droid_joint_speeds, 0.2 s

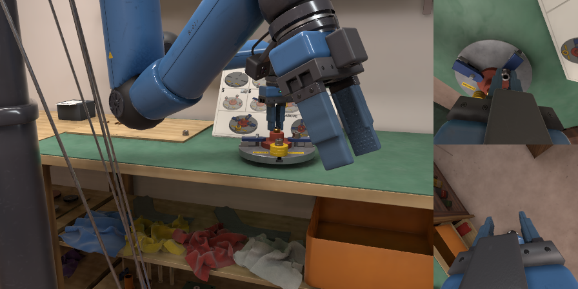R joints 72 -4 136 0 -104 0, 195 -574 226, 14 -43 -89, -95 -31 0, 57. L joints -15 30 66 0 -96 100, 595 78 81, 0 0 -100, 100 -9 0, 18. Torso joints 801. Base. Camera -117 -852 337, 46 85 -26, 88 -48 -1

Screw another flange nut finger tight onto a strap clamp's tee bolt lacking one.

[0.00, 0.00, 0.00, 0.00, 0.00, 0.00, 0.39, 0.00, 0.00, -0.01, -0.01, -0.01, -2.17, 1.00, 0.000, 0.000, 0.000, 0.00]
